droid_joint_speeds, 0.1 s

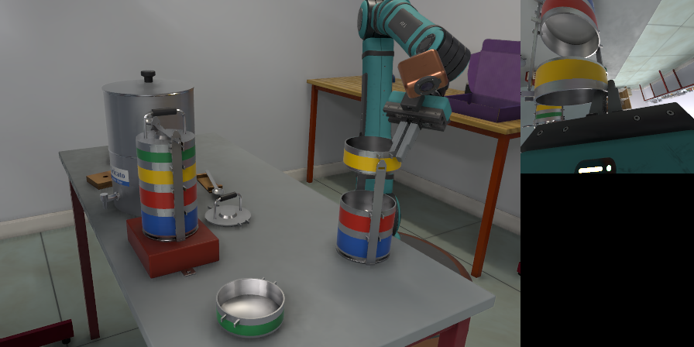R joints -50 -23 123 -35 50 57, 442 298 226, 67 11 -74, -15 99 1, 5. Camera 1166 758 481, -61 -72 -34, -77 64 2

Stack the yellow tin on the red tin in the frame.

[0.00, 0.04, 0.19, -0.13, -0.19, 0.19, 1.00]
